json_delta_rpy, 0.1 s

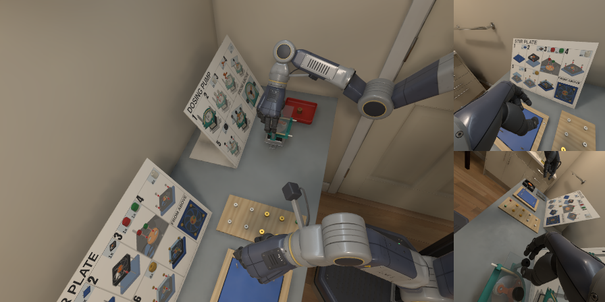R 568 -146 935, 0 0 -100, 4 100 0, 22, tips 15 28 124, 24 66 125, 6 65 125, -10 42 60, -22 39 55. L 497 284 1017, 37 -31 -88, -64 -77 0, 15, tips 15 -26 124, 15 -68 125, 6 -43 74, -10 -40 66, -21 -39 59. Base. Camera 422 451 1635, 30 -51 -81, -92 -38 -9

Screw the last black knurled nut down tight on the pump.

{"right": {"position": {"x": 0.3, "y": -0.5, "z": 0.3}, "rotation": {"roll": -0.1, "pitch": 0.2, "yaw": 10.3}}}
